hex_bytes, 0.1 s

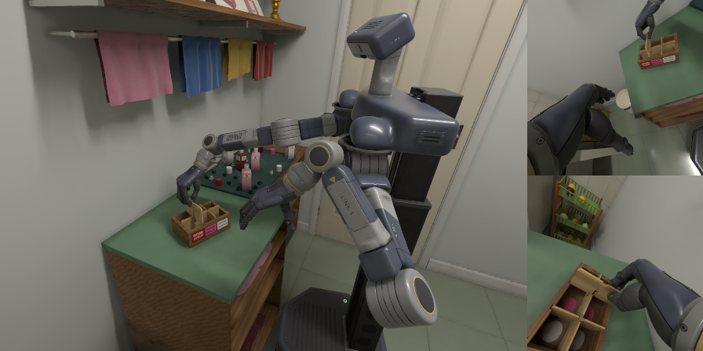R -259 550 846, -5 100 -8, -73 -9 -68, 0, tips 16 39 124, 24 53 126, 6 53 125, -10 43 56, -22 41 51. L 28 414 548, 0 100 0, 98 0 -19, 96, tips 15 12 123, 21 -106 124, 4 -106 125, -13 -107 122, -28 -104 102. Base. Camera 678, 2 45 89, 100 -4 0

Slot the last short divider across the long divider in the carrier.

80180181C800800800FFF800800800800800800800800800800800800800800800800800800800800800000800800800800800800800800800800800800800800800800800800
